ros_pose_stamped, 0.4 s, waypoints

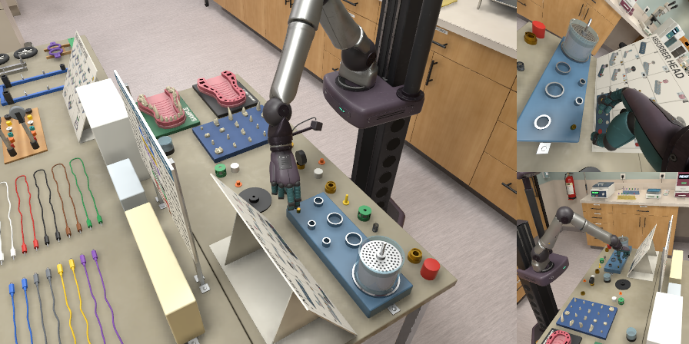R 478 381 126, 0 0 -100, 22 98 0, 47, tips 15 16 124, 23 77 125, 6 78 125, -10 40 66, -21 39 60. Base. Camera 793 1079 923, -23 -70 -67, -94 35 -5
pose: {position: {x: 0.4781, y: 0.3807, z: 0.1257}, orientation: {x: 0.109, y: 0.994, z: -0.002, w: 0.002}}
gripper: {position: 0.0468}
thumb: {thumb_x: 0.0151, thumb_y: 0.0161, thumb_z: 0.1245}
index: {index_x: 0.0234, index_y: 0.0774, index_z: 0.1253}
middle: {middle_x: 0.0062, middle_y: 0.0782, middle_z: 0.1250}
ring: {ring_x: -0.0097, ring_y: 0.0401, ring_z: 0.0660}
little: {little_x: -0.0211, little_y: 0.0390, little_z: 0.0597}
base: {forward: 0.0000, left: 0.0000, turn_left: 0.000}

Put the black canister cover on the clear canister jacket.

pose: {position: {x: 0.5401, y: 0.2448, z: 0.0567}, orientation: {x: 0.097, y: 0.995, z: -0.002, w: 0.000}}
gripper: {position: 0.0472}
thumb: {thumb_x: 0.0153, thumb_y: 0.0158, thumb_z: 0.1239}
index: {index_x: 0.0234, index_y: 0.0777, index_z: 0.1254}
middle: {middle_x: 0.0062, middle_y: 0.0785, middle_z: 0.1250}
ring: {ring_x: -0.0097, ring_y: 0.0402, ring_z: 0.0661}
little: {little_x: -0.0205, little_y: 0.0387, little_z: 0.0598}
base: {forward: -0.0002, left: 0.0000, turn_left: 0.000}
